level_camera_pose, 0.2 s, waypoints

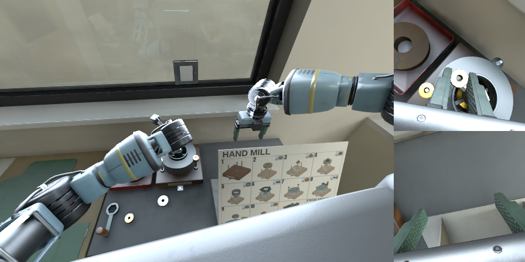R 215 473 439, 2 100 -1, 100 -1 10, 98. L -124 476 396, -33 80 50, 84 0 55, 23. Base. Head -12 45. Camera 1436, 0 71 71, 100 0 0
R554618360502600499600499510098 L469619349467580550584500555023 B500500500 E500500

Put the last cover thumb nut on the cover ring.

L475619362469580551585500553013
